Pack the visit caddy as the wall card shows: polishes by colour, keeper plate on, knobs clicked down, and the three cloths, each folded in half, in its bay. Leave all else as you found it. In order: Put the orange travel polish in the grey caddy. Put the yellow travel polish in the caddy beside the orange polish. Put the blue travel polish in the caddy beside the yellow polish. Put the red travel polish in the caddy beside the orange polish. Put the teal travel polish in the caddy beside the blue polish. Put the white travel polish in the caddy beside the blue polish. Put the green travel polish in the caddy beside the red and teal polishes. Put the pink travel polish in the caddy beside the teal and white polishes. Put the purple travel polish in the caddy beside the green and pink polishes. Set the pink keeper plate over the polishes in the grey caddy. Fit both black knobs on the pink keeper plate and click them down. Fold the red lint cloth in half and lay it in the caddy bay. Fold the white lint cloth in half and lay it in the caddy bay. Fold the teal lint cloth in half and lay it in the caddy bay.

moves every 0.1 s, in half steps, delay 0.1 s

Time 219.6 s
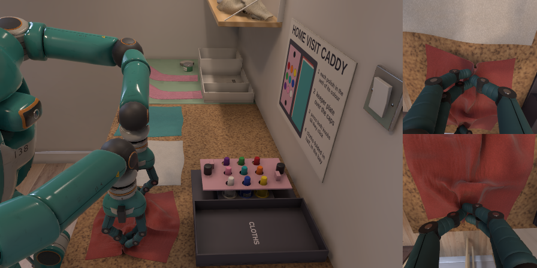C531 R464648376501600500600499506000t500486643i512495644m488498643e433579308 L462648417498600500600502506000t500507642i512494642m488501646e448575488

R500454496 L500454504
R500454496 L498452505
R500452496 L497452503501500497500
R499452496501502502500 L499454503
R501454497 L499454503
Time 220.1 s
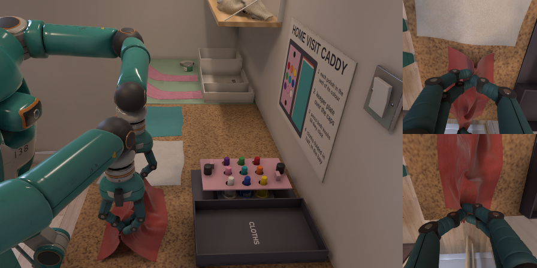C531 R464634374500600500600500506000t500486643i512495644m488498643e432573307 L462634418500600500600500506000t500507642i512494642m488501646e448568490

R501454497 L499454503
R501454497 L500456504
R500458496 L500458504
R500464496 L499464503
R499468498 L498468501
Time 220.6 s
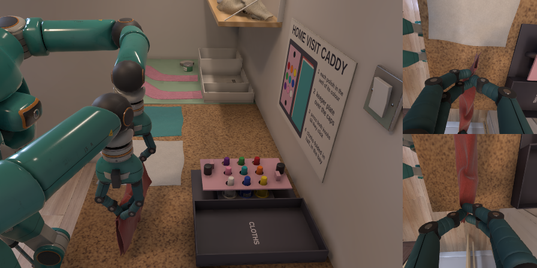C531 R464624373500600500600500506000t500486643i512495644m488498643e432567306 L462624419499600500600501506000t500507642i512494642m488501646e448562492

R499474498 L498474501
R501478497 L499480503501500497500
R501486497 L501486502
R500490500 L500490500
hold
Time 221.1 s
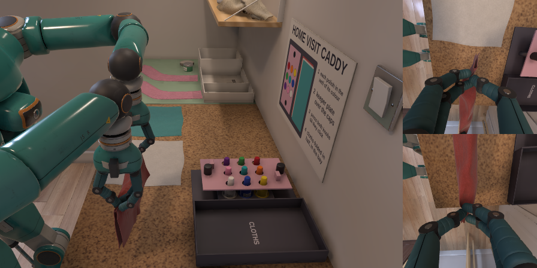C531 R464619373500600500600500506000t500486643i512495644m488498643e432565306 L462619419501600501600499506000t500507642i512494642m488501646e448559492

hold
hold
hold
hold
hold
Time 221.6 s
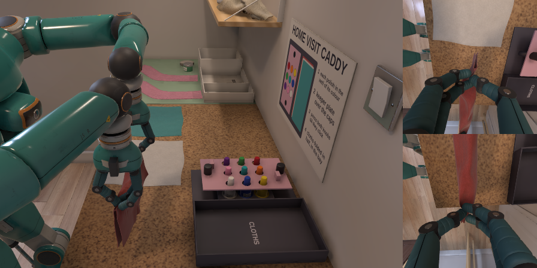C531 R464618373500600500600500506000t500486643i512495644m488498643e432565306 L462619419501600501600499506000t500507642i512494642m488501646e448559492

hold
hold
hold
hold
hold
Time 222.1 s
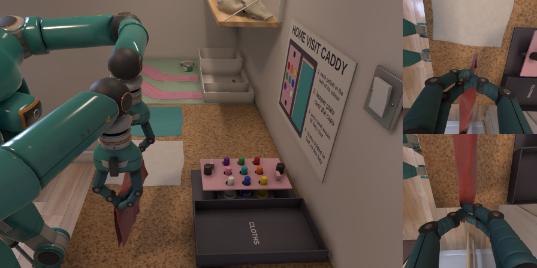C531 R464619373500600500600500506000t500486643i512495644m488498643e432565306 L462619419501600501600499506000t500507642i512494642m488501646e448559492

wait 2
R502500499
R506500498500498500500 L502498499500498500500
R509498496500494500500 L501498497500494500500
R513498495498492501500 L500498494498492501500
R517498494497490499500 L499498492498490501500
